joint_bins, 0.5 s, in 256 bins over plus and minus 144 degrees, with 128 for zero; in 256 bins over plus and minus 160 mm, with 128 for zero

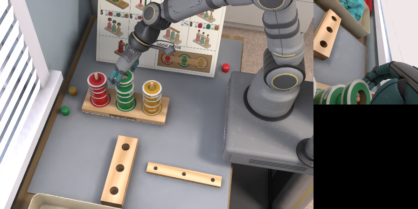R joints -2 13 -10 117 57 35 -111, 492 24 937, 19 -13 -97, 57 82 0, 51, tips 13 6 105, 20 70 105, 5 70 105. Torso joints 526. Base. Camera 296 720 1848, 8 -56 -83, -99 -16 2

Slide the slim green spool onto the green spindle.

130 131 130 129 134 126 121 115 128 128 128 128 128 128 128 128 128 128 128 128 128
